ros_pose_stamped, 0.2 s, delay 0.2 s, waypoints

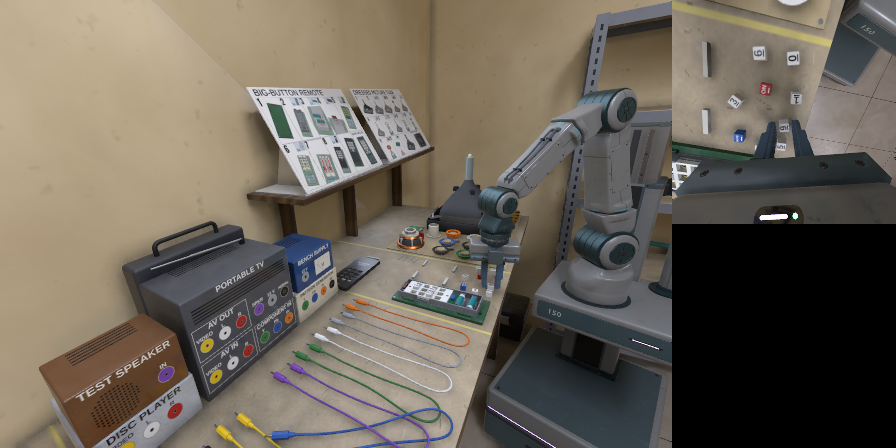R 401 -171 22, 0 0 -100, -50 86 0, 22. Base. Camera 1153 122 479, -60 -73 -33, -75 66 -9
pose: {position: {x: 0.4012, y: -0.1706, z: 0.0220}, orientation: {x: 0.261, y: -0.965, z: 0.000, w: 0.001}}
gripper: {position: 0.0216}
base: {forward: 0.0000, left: 0.0000, turn_left: 0.000}

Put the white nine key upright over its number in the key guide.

pose: {position: {x: 0.4012, y: -0.1706, z: 0.0220}, orientation: {x: 0.267, y: -0.964, z: -0.004, w: 0.002}}
gripper: {position: 0.0116}
base: {forward: 0.0002, left: 0.0000, turn_left: 0.000}
